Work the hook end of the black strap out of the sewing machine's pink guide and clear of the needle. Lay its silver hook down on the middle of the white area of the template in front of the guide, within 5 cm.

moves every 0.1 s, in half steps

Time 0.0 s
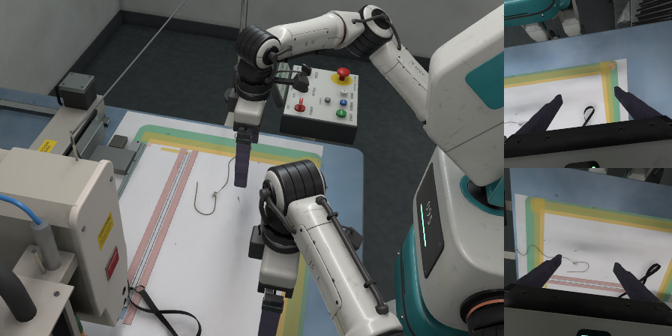C543 R512673439500600500482500402128e570618485 L522673356500600500483500402128e553618288

hold
R492504490500498502500
R481510475500498508476
R466520456501496512500
R453526440501494516460
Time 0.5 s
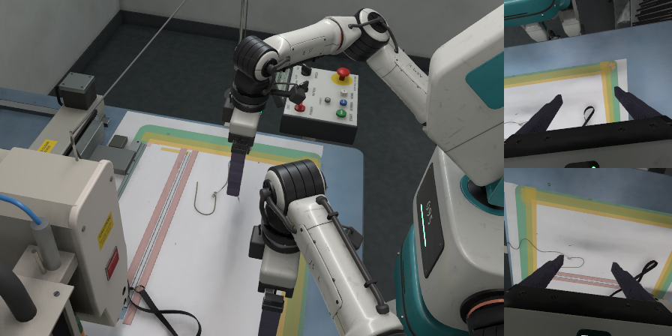C543 R507676434495600500484500401118e568619482 L522673356500600500483500402128e553618288

R443532427501492520462
R439534423501492520460
R437536421501494520476e471510439
R437538421501494520472
R435540423501492520500
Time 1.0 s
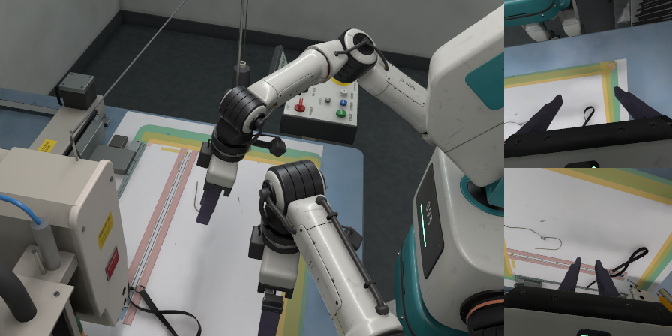C543 R491685413478597501491499400034e559622466 L522673356500600500483500402128e553618288

R435542425501492520500
R433544429501494520500
R433548431501494522500
R437548437501492522500
R440546447499492522500
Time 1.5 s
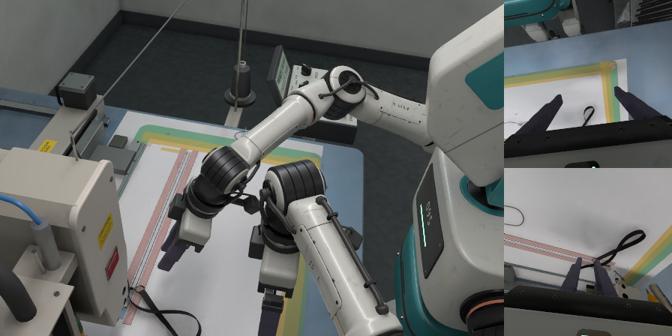C543 R474698394461592500498500400031e553632447 L522673356500600500483500402128e553618288

R448544462499492520500
R457540474501494518500
R469530487501496514500
R478522493500496510500
R486512499500498508500
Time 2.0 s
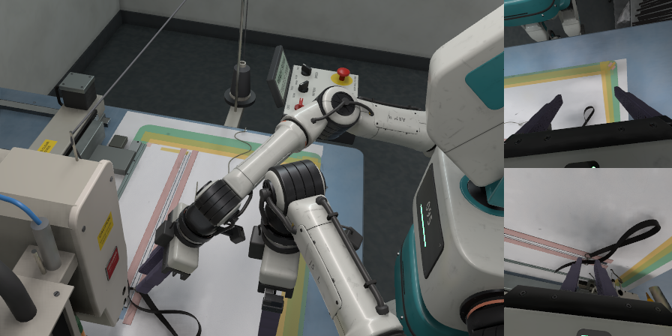C543 R463708387448585498503500400031e551639441 L522673356500600500482500402128e553618288

R496506500
hold
hold
R500500502
hold
R500500502
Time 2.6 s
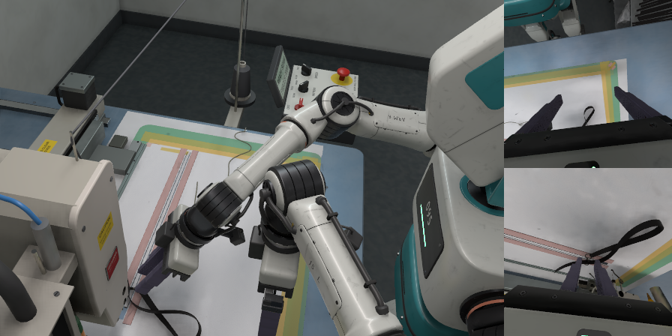C543 R463708387447585498503500400031e551640441 L522673356500600500483500402128e553618288

hold
hold
R498502500
R494510500
R488520499
R484524501
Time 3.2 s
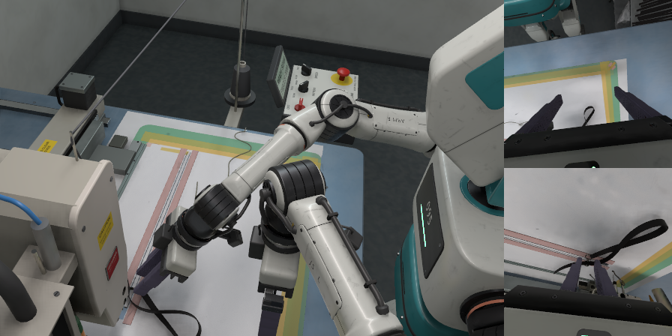C543 R461710387447585498503500400031e550642441 L522673356500600500483500402128e553618288

R486524501
R490516500
R494508500
hold
hold
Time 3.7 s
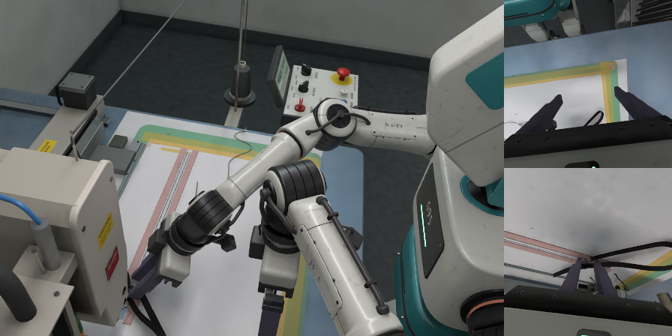C543 R459714387447585498503500400030e550645439 L522673356500600500483500402128e553618288

R498504500500500500469
hold
hold
hold
hold
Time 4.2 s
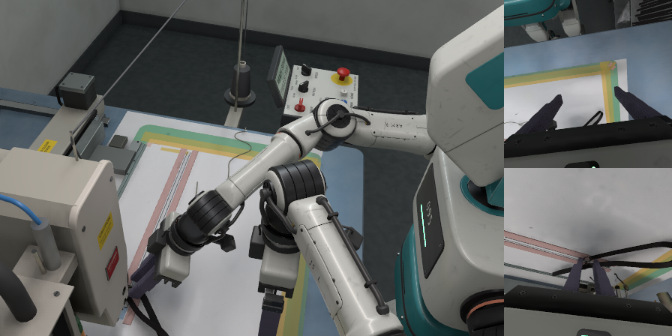C543 R459714387447585498504500400025e550645439 L522673356500600500483500402128e553618288

R502508504502500498500
R498510504
R504502504
R510498504
R518492505
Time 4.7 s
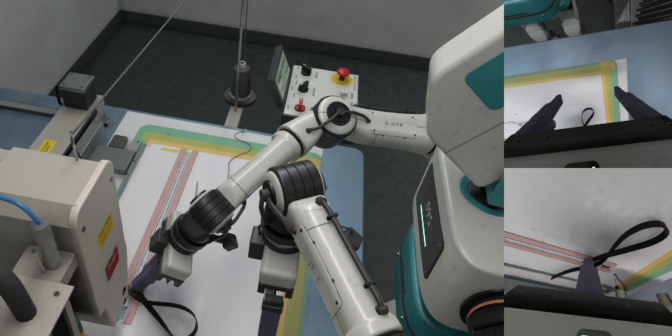C543 R460713388447585498504500400000e550644440 L522673356500600500483500402128e553619288

R524490503
R518494503
hold
hold
hold
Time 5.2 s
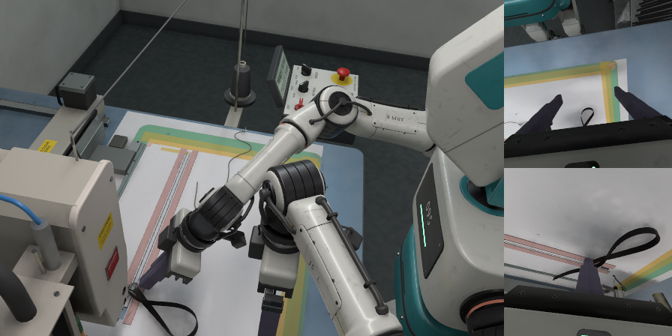C543 R464712388447585498504500400000e550641443 L522673356500600500483500402128e553618288

hold
hold
R500500498
R500498496
hold
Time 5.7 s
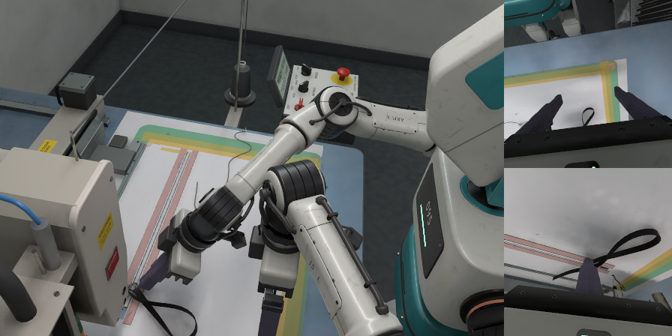C543 R464712388447585498504500400000e550641443 L522673356500600500483500402128e553618288

hold
hold
R494488500500500502538
R486478499
R476480501500502504500
R468490503500502506500
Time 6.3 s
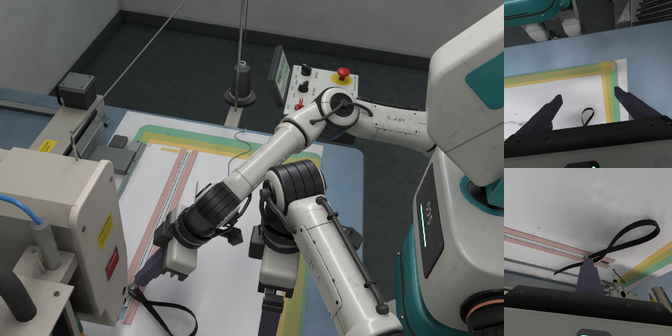C543 R461708388446584498503500400000e550641441 L522673356500600500483500402128e553618288

R466506502500502506500
R468520503500500506500
R474526501500500506500
R478526501
R486518499500502502500
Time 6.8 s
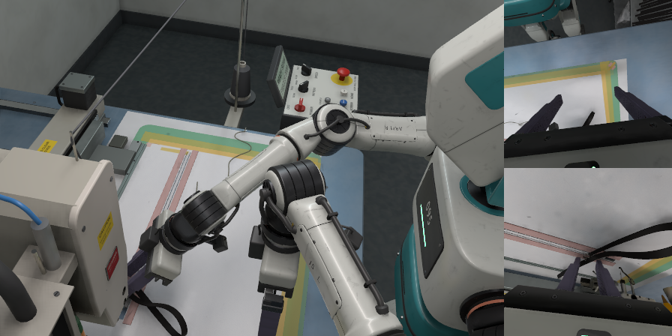C543 R453713388442581499502500400038e550647436 L522673356500600500483500402128e553618288

R494508500
R498504500500500502500
hold
hold
R500504500500500500462
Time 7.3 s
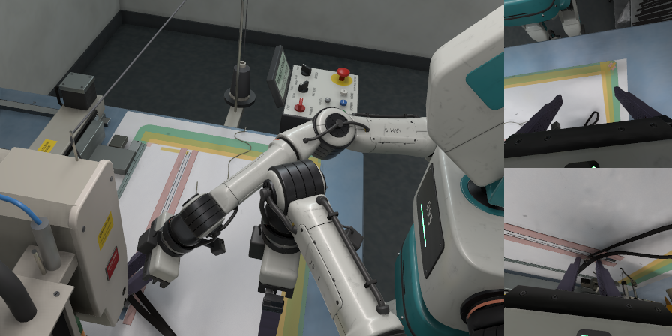C543 R452714388441581499502500400038e550648436 L522673356500600500482500402128e553618288

hold
hold
hold
hold
hold
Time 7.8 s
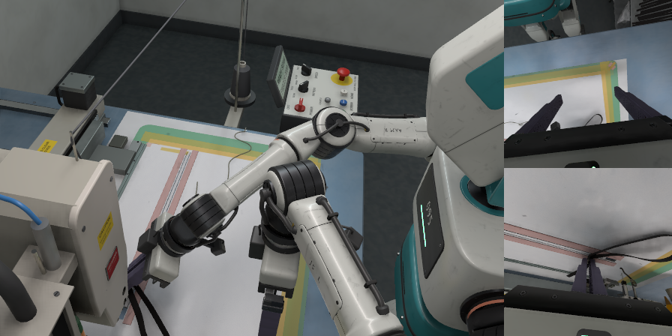C543 R452714388441580498502499400007e550648436 L522673356500600500483500402128e553618288

R502504502
R506498504
R512492505
R520488507
R524490507e501470522
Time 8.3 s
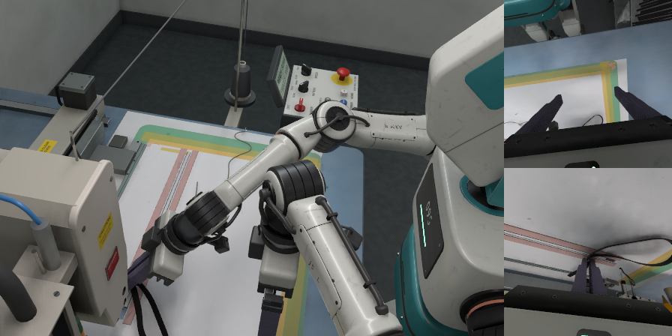C543 R455712389441581499502500400007e550645439 L522673356500600500483500402128e553619288

R516494505e503476512
R506500500500500498500
hold
hold
R500500500
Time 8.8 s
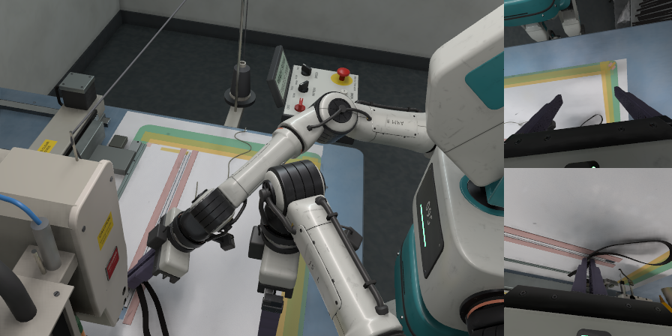C543 R457712389441581499502500400007e550642440 L522673356500600500483500402128e553618288

R502500504
R509498516
R519494533
R534492548
R550494554
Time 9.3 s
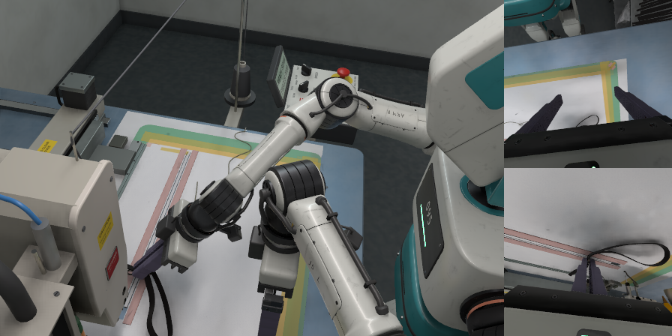C543 R461711396441581499502500400007e551637449 L522673356500600500483500402128e553618288

R562496555
R572498551
R578500542
R580502536
R583502532
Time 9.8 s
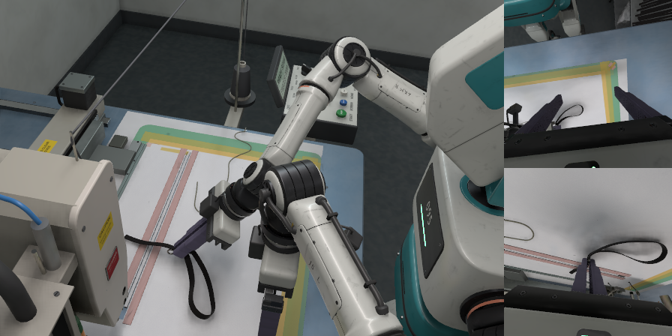C543 R480710409441580498502499400006e558625467 L522673356500600500482500402128e553618288

R583504528
R575506523
R565508519
R553510514e513486513
R540512510
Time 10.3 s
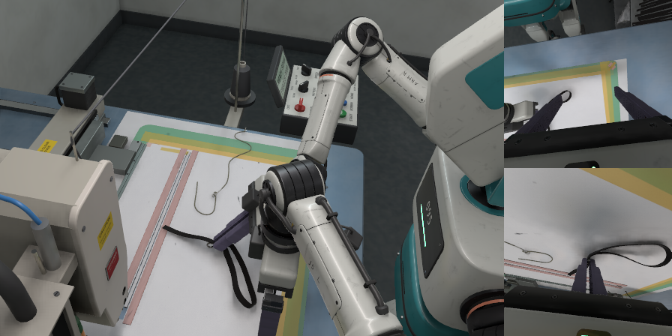C543 R500712415441581499502500400006e564620476 L522673356500600500482500402128e553618288

R524512503
R510510500
hold
hold
hold
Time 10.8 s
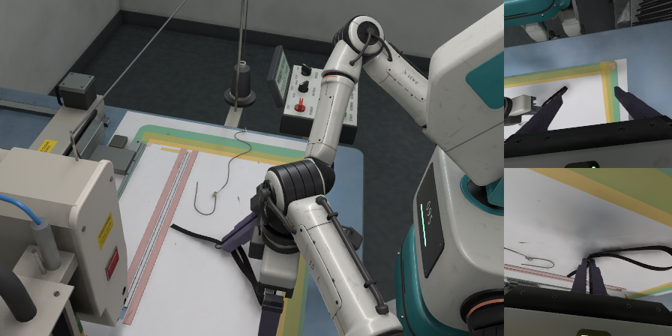C543 R503713415441581499502500400006e564620476 L522673356500600500483500402128e553618288

hold
hold
hold
hold
hold
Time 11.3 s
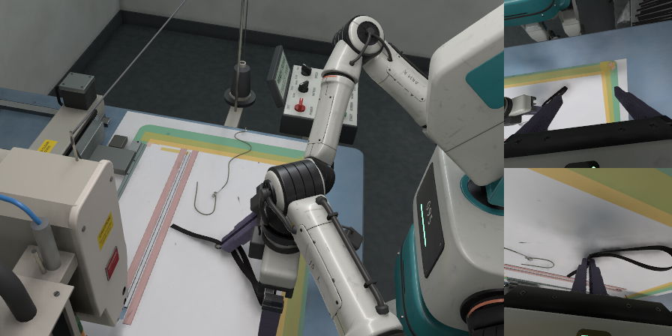C543 R503713415441581499502500400006e564620476 L522673356500600500483500402128e553618288

hold
hold
hold
R500502500500500500529
hold
hold
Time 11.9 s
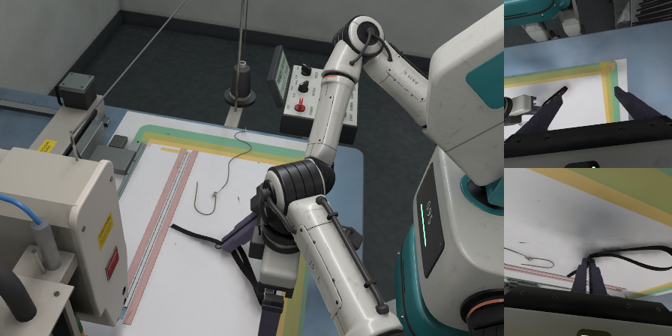C543 R503714415441581499502500400006e564620476 L522673356500600500483500402128e553618288

hold
R500500500
hold
hold
R500490500
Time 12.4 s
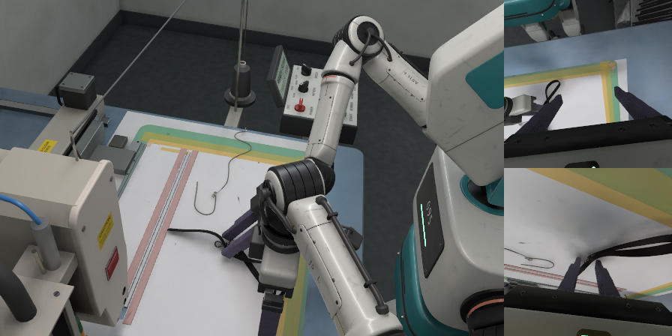C543 R503713415441581499502500400035e564620476 L522673356500600500483500402128e553618288

R502476500500500500507
R506458498
R510442498500500500515
R516436499
R520436497500500500511
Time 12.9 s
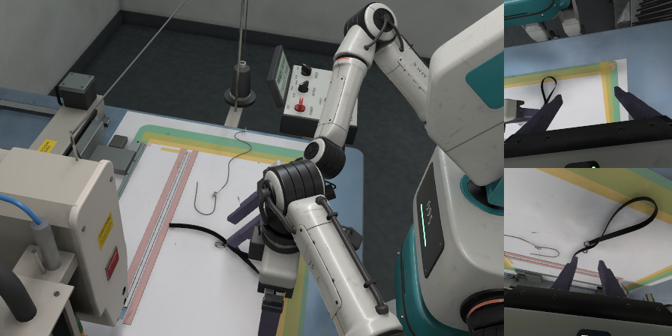C543 R506699415441581499502500400060e570614479 L522673356500600500483500402128e553618288

R520444495
R518456497e526474501
R512472499
hold
hold
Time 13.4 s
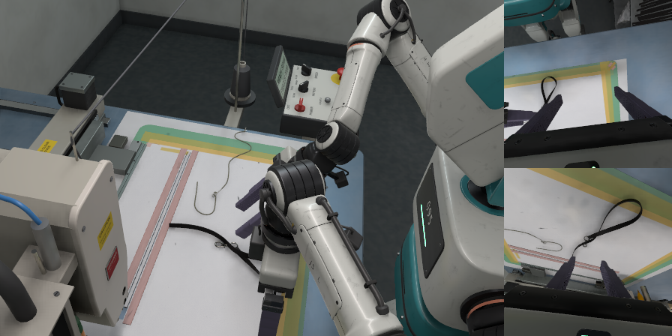C543 R509691414441581499502500400062e575608480 L522673356500600500483500402128e553618288

hold
R500500498
hold
R500500500
hold
hold
